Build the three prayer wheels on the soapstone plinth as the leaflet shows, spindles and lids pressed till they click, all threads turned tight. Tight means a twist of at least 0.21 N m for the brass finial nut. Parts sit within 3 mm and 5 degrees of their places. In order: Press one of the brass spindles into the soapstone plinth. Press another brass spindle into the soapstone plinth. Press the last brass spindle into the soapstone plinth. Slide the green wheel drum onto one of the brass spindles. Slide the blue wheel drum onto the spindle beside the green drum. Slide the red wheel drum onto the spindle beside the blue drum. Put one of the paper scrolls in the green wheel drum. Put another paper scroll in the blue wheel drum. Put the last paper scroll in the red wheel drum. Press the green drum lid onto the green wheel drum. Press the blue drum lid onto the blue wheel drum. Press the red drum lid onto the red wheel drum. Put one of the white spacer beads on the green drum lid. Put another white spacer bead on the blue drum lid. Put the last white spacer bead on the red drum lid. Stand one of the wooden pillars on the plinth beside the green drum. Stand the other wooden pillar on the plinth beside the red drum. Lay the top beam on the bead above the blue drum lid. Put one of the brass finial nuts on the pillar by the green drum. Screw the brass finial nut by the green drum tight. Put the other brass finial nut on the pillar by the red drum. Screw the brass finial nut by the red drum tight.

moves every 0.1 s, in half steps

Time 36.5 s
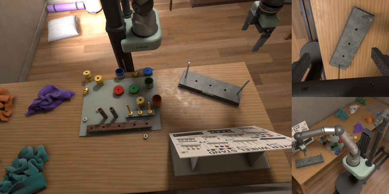C562 R597631383500600500506500400110e526556437

hold
R498492498
R492478497500502500500
R471468487500504500500
R443466474500506500460
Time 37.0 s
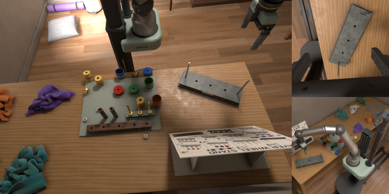C562 R593626381500600500504500400096e524555437

R417474460500508500460
R407486455500510500460
R403496454500514500460
R403502454500516500485
R403508454500516500500
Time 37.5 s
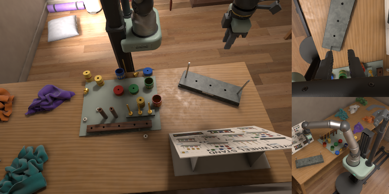C562 R567624369501600500492500400026e512550439

R403512454500516502500
R403514454500514502500
R403514454500512500500
R403514454500512500500
R403516454500512500500
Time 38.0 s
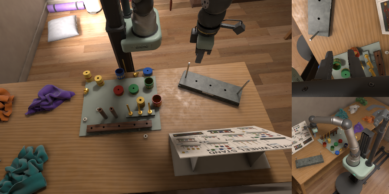C562 R540628357500600500479500402026e505549439

R403518454500512500500
R405518454500514500500
R405520455500516502500
R405526454498518502500
R407530455498516500500
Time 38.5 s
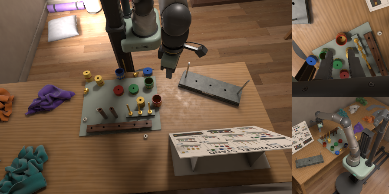C562 R513634345500600500465500406026e502550432

R407534457500510500500
R416546460500506500500
R430558465500506500500
R453556477500506500500
R479544490
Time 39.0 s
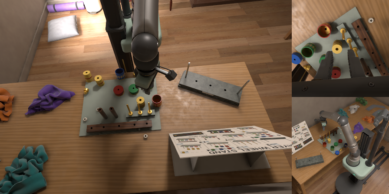C562 R494647337501600501459501409026e499555421

R496526498
hold
hold
hold
R500490500
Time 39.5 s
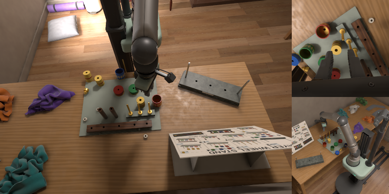C562 R494649337500600500459500409026e499555420

R498488498
R493522495
R491568493
R493590495
R498586498
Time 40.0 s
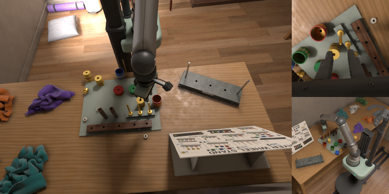C562 R493662336500600500459501409026e500559415

R500564500
R500540500
R500518500
hold
hold
hold
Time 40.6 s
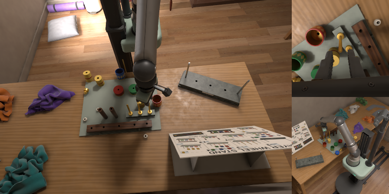C562 R493670336500600500459500409026e501561411

R500508500
R500518500
R500524500
R500526500
R500526500
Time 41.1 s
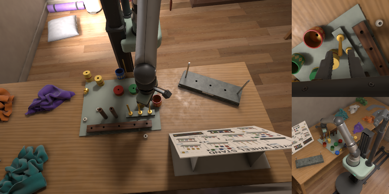C562 R493675336500600500459500409026e501563408

R502524500
R502522500
R500524500
R500522500
R500518500
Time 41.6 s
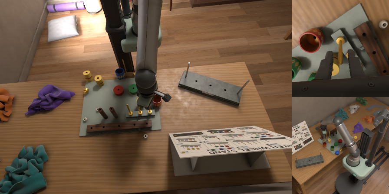C562 R493681336500600500459500409026e501566405

R500510500
hold
hold
R500500500498500502474
hold
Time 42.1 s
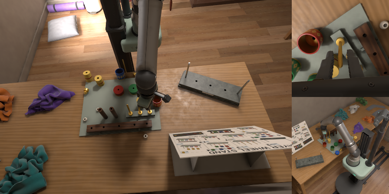C562 R493683335500600500459500409008e502566405

R500500500500500500500
R500500500
hold
hold
R500486500
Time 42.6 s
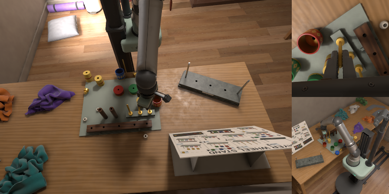C562 R493682336500600500459500409007e502566405

R502468502
R515444505
R533428509
R558434518
R581452526
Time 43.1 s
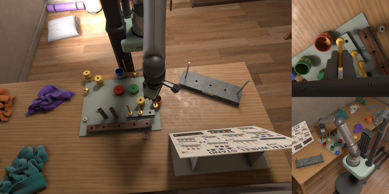C562 R503667338500600499459499409007e503560414

R596466530
R600474532
R600480532
R598484530
R600486530
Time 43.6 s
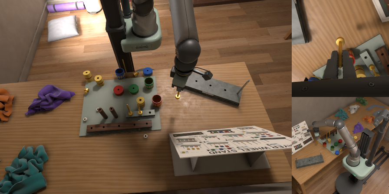C562 R530661346500600500459499409007e512557422

R602488532
R604490532
R602492532
R600492532
R600494532
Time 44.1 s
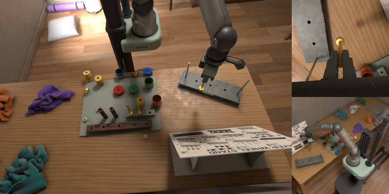C562 R558658354500600500459499409007e521558426

R602498532
R602502532
R600506532
R598512530
R589528527
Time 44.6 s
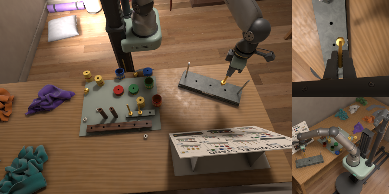C562 R586660362499600500459499409007e533564427

R575542522
R544542514
R517532504
R502518502
hold
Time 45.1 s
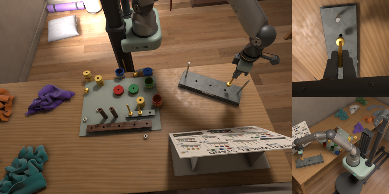C562 R594669365500600500459500409007e541570426

hold
hold
R500508498
R498520498
R498530498
R500532498
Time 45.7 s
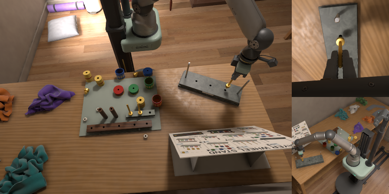C562 R594673364500600500459500409007e542571425

R500528498
R500522498500498498500
R498518500
R498514500500500500500
R500508500
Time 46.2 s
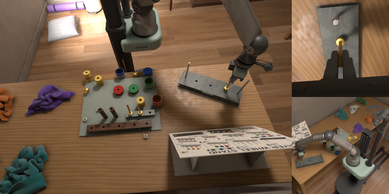C562 R593679364501600500459500409007e543573423

hold
hold
hold
R500504500
R500510500
R500516500
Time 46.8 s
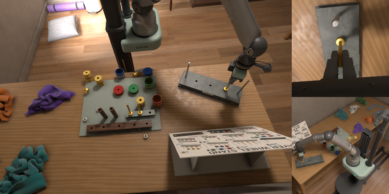C562 R594681364500600500459500409007e543574423

R500516500
R500518500
R500524500
hold
hold
R498522500
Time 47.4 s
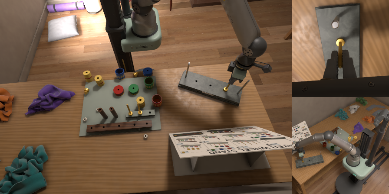C562 R594681364501600499459500409007e544574422

hold
R498520500
R498510500
R498502500500500502517
R498500500
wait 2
R500496500
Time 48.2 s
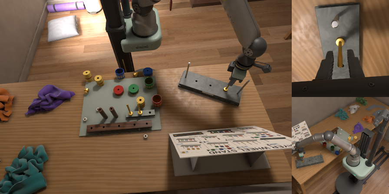C562 R593681364500600499459500409024e544574423

R500484500
R500468500
R494442499
R483424496
R452430487
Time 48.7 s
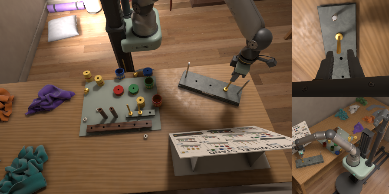C562 R592669364500600499460499409024e539569425

R421446478500500500503
R403462472
R398474470
R396482470
R396486470
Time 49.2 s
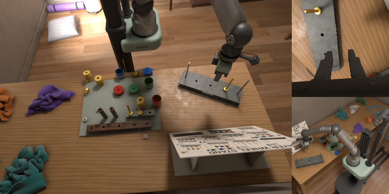C562 R566659357501600499459499409027e525559427

R396490470
R394494469
R394496469
R394496471
R396496470
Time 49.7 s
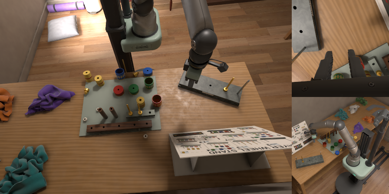C562 R537657349501600499460500409027e513555426

R394498471
R394500469
R394500469
R396504470500502502500
R396508470
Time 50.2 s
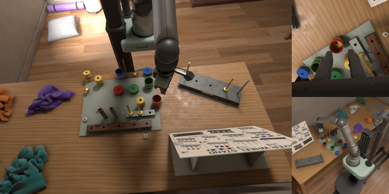C562 R508658342500600499459500409027e504555422

R396512470
R398520470
R409536473
R425548478500500500500
R456546486
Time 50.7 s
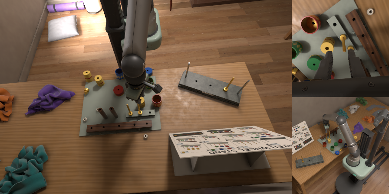C562 R482665335500600500459500409027e497560412

R483536496
R498520500
hold
hold
hold
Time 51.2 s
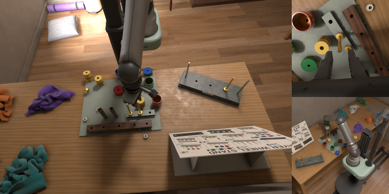C562 R480670334500600500459500409027e496562409

R502508500
R502518500
R502524500
R500524500
R500524500
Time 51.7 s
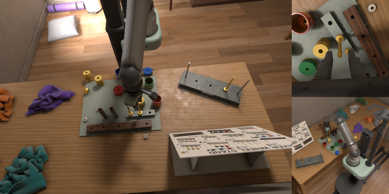C562 R480675334500600500459500409027e496564407

R500526500
R500526500
R498524500
R500520500
R500518500
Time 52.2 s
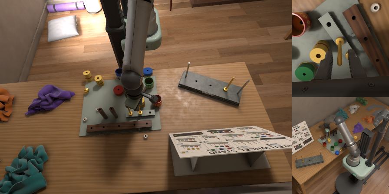C562 R480682334500600500459500409027e496566404

hold
hold
R500500500500500500473
hold
hold
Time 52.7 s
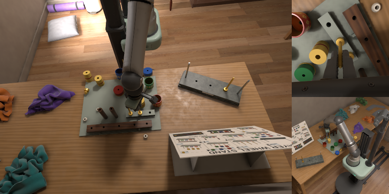C562 R480683334500600500459500409007e496567403

hold
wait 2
R500486500
R502468502
R515446507
R529432511
